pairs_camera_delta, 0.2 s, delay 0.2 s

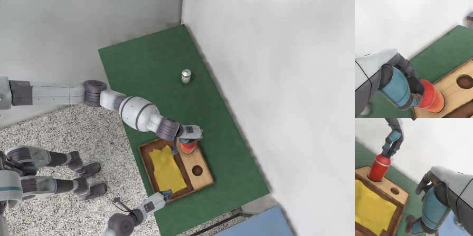R -72 383 1111, 27 18 94, 84 -52 -14, 38, tips 23 18 143, 23 98 145, 9 55 92. L 67 111 1214, -4 34 94, -95 27 -14, 40, tips 21 -26 153, 30 -87 155, 5 -87 154. Base. Camera 1387, 4 -34 -94

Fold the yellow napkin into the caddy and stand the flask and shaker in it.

R: position x=+0 y=+0 z=+0 grip=+1 thumb thumb_x=-1 thumb_y=+0 thumb_z=+0 middle middle_x=+0 middle_y=+0 middle_z=+0 | L: position x=-1 y=+6 z=+17 rotation rx=+0.0 ry=+0.0 rz=+0.0 grip=-15 thumb thumb_x=+3 thumb_y=-29 thumb_z=-8 index index_x=-1 index_y=+20 index_z=-5 middle middle_x=+1 middle_y=+11 middle_z=-4 | base forward=+0 left=+0 turn_left=+0.0
